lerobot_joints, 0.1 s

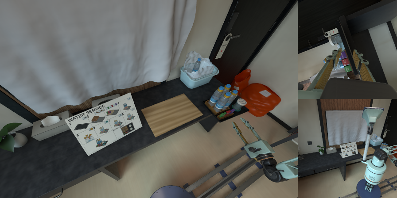R joints 39 81 112 106 93 -73, 768 -173 11, 82 58 -1, -29 38 -88, 53. Torso joints 124. Base. Camera 49 245 820, 58 30 -76, 46 -89 0
{"j1.pos": 38.5, "j2.pos": 80.5, "j3.pos": 111.9, "j4.pos": 106.0, "j5.pos": 92.7, "j6.pos": -73.4, "grip.pos": 30, "t1.pos": 123.7, "forward.pos": 0.0, "left.pos": 0.0, "turn_left.pos": 0.0}

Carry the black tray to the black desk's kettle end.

{"j1.pos": 38.0, "j2.pos": 80.6, "j3.pos": 112.2, "j4.pos": 106.9, "j5.pos": 93.1, "j6.pos": -73.2, "grip.pos": 30, "t1.pos": 123.7, "forward.pos": 0.1, "left.pos": 0.0, "turn_left.pos": 0.0}
